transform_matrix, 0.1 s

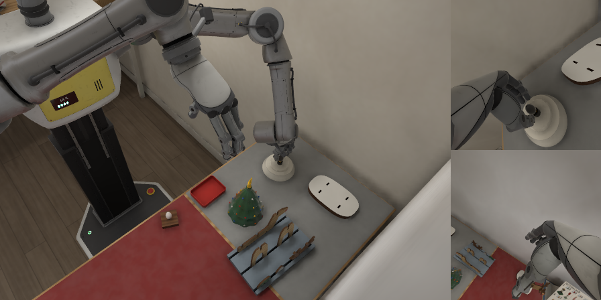R 611 105 650, 0 0 -100, 100 0 0, 104, tips 9 -10 133, 25 112 135, 7 113 135, -11 113 131. L 510 539 92, 0 0 -100, -1 -100 0, 34, tips 14 -26 134, 25 -75 135, 6 -76 135, -11 -76 132. Base. Camera 928 -168 1111, -45 43 -78, 67 74 2
right matrix: 0.000 1.000 -0.003 0.611 1.000 0.000 -0.002 0.105 -0.002 -0.002 -1.000 0.650; gripper: 0.104; thumb: 0.009 -0.010 0.133; index: 0.025 0.112 0.135; middle: 0.007 0.113 0.135; ring: -0.011 0.113 0.131
left matrix: 1.000 -0.013 -0.003 0.510 -0.013 -1.000 -0.003 0.539 -0.003 0.003 -1.000 0.092; gripper: 0.034; thumb: 0.014 -0.026 0.134; index: 0.025 -0.075 0.135; middle: 0.006 -0.076 0.135; ring: -0.011 -0.076 0.132
base: 0.000 0.000 0.000

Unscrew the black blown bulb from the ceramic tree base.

right matrix: 0.000 1.000 -0.002 0.611 1.000 0.000 -0.003 0.105 -0.003 -0.002 -1.000 0.650
left matrix: 0.916 -0.402 0.003 0.510 -0.402 -0.916 0.000 0.537 0.003 -0.002 -1.000 0.091
